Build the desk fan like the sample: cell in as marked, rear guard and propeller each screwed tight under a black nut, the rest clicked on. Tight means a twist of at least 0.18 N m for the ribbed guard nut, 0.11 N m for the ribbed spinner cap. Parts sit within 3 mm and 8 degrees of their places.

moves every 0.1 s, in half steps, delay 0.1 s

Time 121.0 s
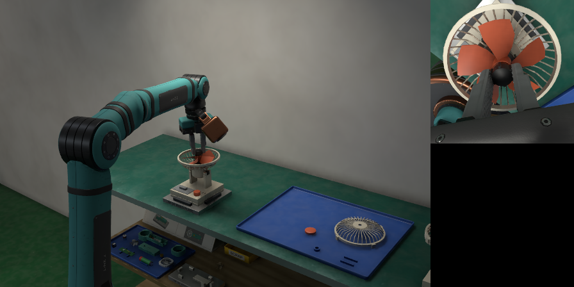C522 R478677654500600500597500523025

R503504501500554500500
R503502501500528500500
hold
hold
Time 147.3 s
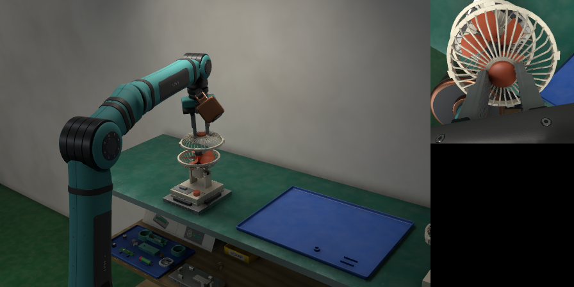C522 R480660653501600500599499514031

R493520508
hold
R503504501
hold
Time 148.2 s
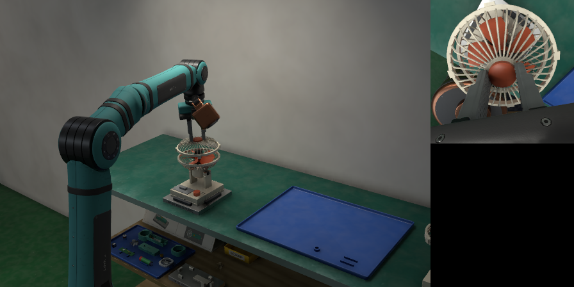C522 R478665654500600500599499514031

R503538501
R503534501
R504524498
R504516498
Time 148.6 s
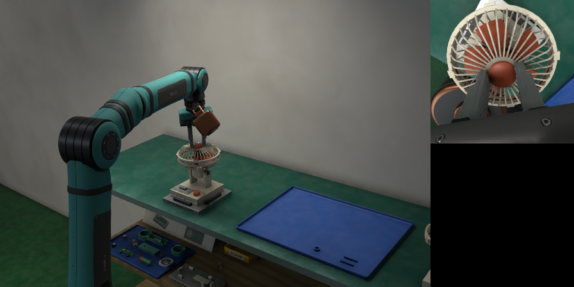C522 R478671654500600500599499514031

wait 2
R503512501
R503518501
R503524501
R503530501
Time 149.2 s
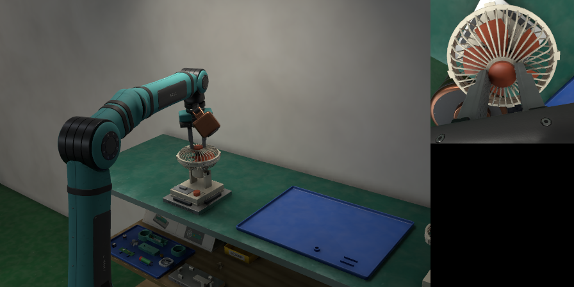C522 R478672654501600500599499514031

R503538501
R503542501
R503542501
R503540501
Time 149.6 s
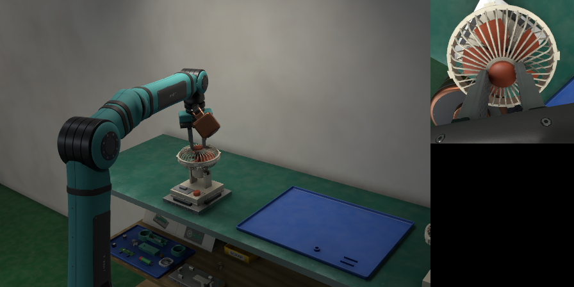C522 R478672654501600501599499514031

R503532501
R503524501
R503514501
R503506501
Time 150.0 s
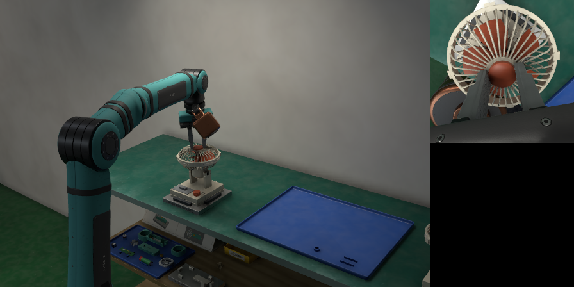C522 R478672654501600501599499514031

R503504501
hold
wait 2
R503504501501500502515
hold
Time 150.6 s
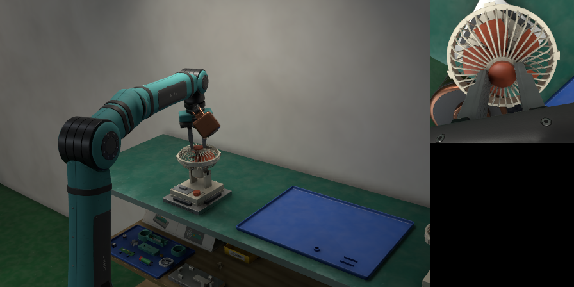C522 R478672654501600500599499514031

hold
hold
hold
hold
hold
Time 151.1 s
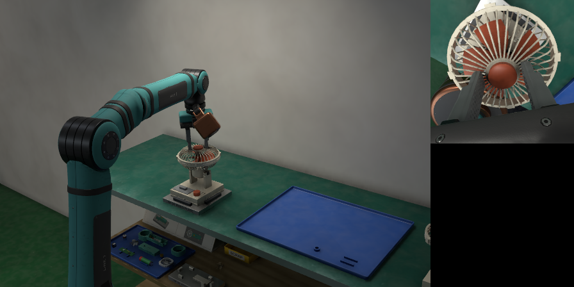C522 R478672654500600501599500514046

hold
R500476491
R495450480
R482420451
R470408423498500501524
R463408405
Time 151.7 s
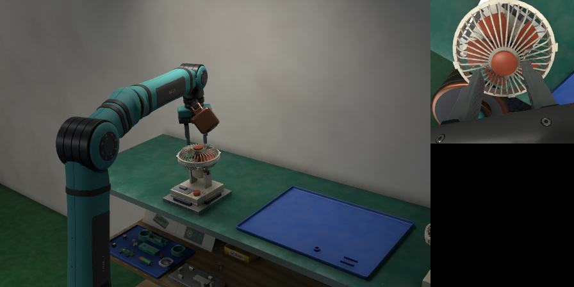C522 R476666651500600501599500514046

R463418400
R468444415500500500500
R476468436
R487488462
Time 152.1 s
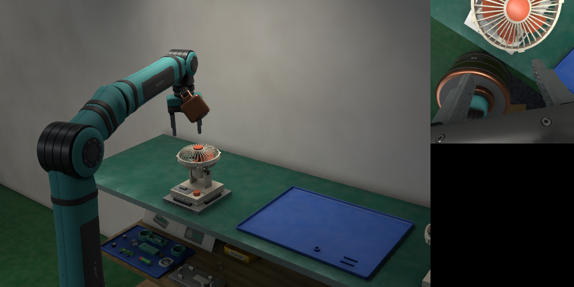C522 R470651636500600500599500514070

hold
hold
hold
hold
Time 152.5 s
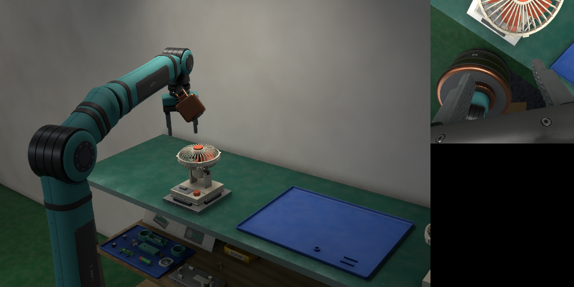C522 R468650631500600500599500514070

hold
hold
R504500498
hold
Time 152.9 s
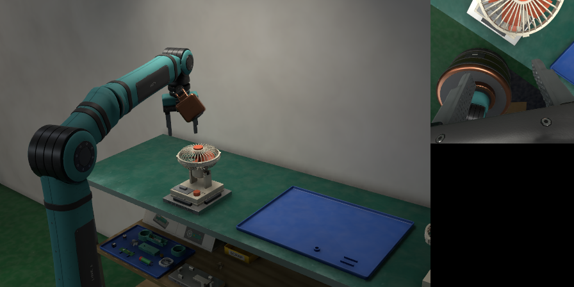C522 R468650631500600500599500514070

hold
hold
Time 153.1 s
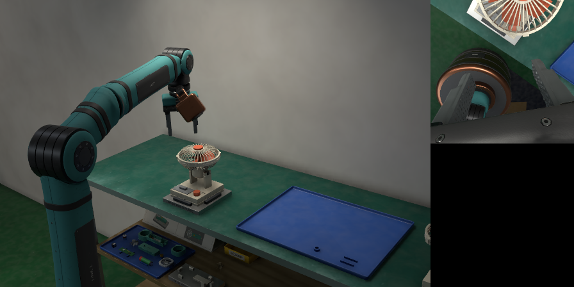C522 R468650631500600500599500514070

R503502501
done
